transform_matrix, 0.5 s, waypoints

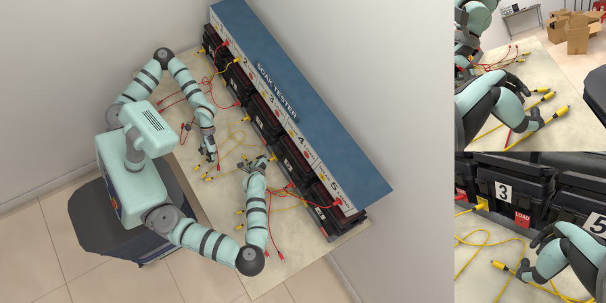R 548 -132 70, -6 57 -82, 100 10 0, 12, tips 14 22 91, 14 57 91, 5 36 62. L 366 -20 70, -47 -10 -88, -21 98 -1, 13, tips 14 -21 91, 14 -58 92, 5 -36 62. Base. Camera 207 -456 1265, 20 32 -93, 87 -49 2
right matrix: -0.081 0.995 -0.056 0.548 0.815 0.099 0.571 -0.132 0.573 0.001 -0.819 0.070; gripper: 0.012; thumb: 0.014 0.022 0.091; index: 0.014 0.057 0.091; middle: 0.005 0.036 0.062
left matrix: -0.860 -0.209 -0.465 0.366 -0.181 0.978 -0.105 -0.020 0.477 -0.006 -0.879 0.070; gripper: 0.013; thumb: 0.014 -0.021 0.091; index: 0.014 -0.058 0.092; middle: 0.005 -0.036 0.062
base: 0.000 0.000 0.000

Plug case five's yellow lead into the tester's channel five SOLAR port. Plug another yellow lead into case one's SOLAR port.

right matrix: -0.088 0.994 -0.062 0.538 0.814 0.107 0.571 -0.080 0.574 0.000 -0.819 0.006; gripper: 0.013; middle: 0.005 0.037 0.062
left matrix: -0.866 -0.142 -0.480 0.319 -0.123 0.990 -0.071 -0.025 0.485 -0.002 -0.874 0.007; thumb: 0.014 -0.021 0.090; index: 0.014 -0.057 0.092; middle: 0.005 -0.037 0.062
